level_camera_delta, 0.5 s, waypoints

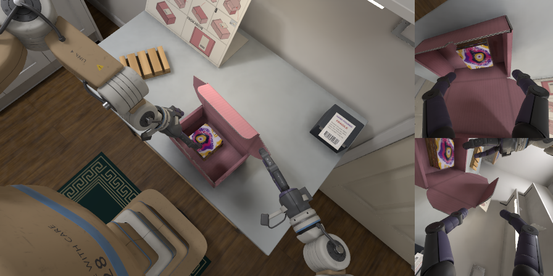R 166 587 160, -41 18 90, -35 -94 3, 60, tips 0 -38 146, 0 39 147. L -28 710 284, 46 87 18, -47 6 88, 108, tips 0 62 146, 0 -62 146. Base. Camera 1670, 4 94 34, 100 -4 0

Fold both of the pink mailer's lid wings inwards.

R526531487503490442499t500500500i500500500 L433463615508557460501t500500500i500500500 B500500500
